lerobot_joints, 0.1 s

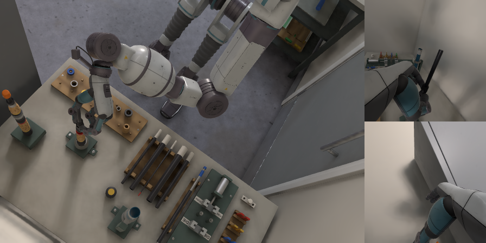R joints 90 62 -21 138 -121 78 -72, 586 -191 1482, 54 72 -43, 84 -48 25, 119, tips 21 -14 152, 30 130 154, 6 130 155. L joints 50 10 -47 111 -34 -110 126, 723 34 956, 74 -9 -67, -13 -99 -2, 4, tips 24 -39 134, 27 -72 136, 9 -56 79. Torso joints 488. Camera 930 294 1957, -41 -4 -91, -62 74 25
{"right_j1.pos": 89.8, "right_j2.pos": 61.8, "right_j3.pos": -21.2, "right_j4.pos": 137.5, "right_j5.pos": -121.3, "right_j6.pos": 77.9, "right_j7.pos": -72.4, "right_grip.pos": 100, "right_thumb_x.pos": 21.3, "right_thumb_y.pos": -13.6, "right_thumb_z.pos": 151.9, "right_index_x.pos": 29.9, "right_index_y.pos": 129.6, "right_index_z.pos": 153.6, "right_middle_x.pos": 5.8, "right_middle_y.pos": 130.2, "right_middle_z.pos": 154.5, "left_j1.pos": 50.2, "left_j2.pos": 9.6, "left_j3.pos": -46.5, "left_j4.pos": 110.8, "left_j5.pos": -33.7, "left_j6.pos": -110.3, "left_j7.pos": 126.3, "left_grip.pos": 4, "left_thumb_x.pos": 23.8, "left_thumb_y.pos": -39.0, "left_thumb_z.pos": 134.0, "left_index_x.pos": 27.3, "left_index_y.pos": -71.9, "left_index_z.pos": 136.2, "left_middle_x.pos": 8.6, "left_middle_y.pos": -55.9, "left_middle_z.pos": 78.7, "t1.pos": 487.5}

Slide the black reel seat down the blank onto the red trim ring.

{"right_j1.pos": 89.8, "right_j2.pos": 61.8, "right_j3.pos": -21.1, "right_j4.pos": 137.6, "right_j5.pos": -121.3, "right_j6.pos": 77.9, "right_j7.pos": -72.4, "right_grip.pos": 100, "right_thumb_x.pos": 21.2, "right_thumb_y.pos": -13.5, "right_thumb_z.pos": 151.9, "right_index_x.pos": 30.0, "right_index_y.pos": 129.5, "right_index_z.pos": 153.6, "right_middle_x.pos": 5.7, "right_middle_y.pos": 130.2, "right_middle_z.pos": 154.5, "left_j1.pos": 49.8, "left_j2.pos": 9.0, "left_j3.pos": -47.2, "left_j4.pos": 109.1, "left_j5.pos": -34.9, "left_j6.pos": -111.5, "left_j7.pos": 128.0, "left_grip.pos": 0, "left_thumb_x.pos": 25.9, "left_thumb_y.pos": -57.8, "left_thumb_z.pos": 124.5, "left_index_x.pos": 30.6, "left_index_y.pos": -55.3, "left_index_z.pos": 125.6, "left_middle_x.pos": 8.7, "left_middle_y.pos": -56.0, "left_middle_z.pos": 78.7, "t1.pos": 487.6}
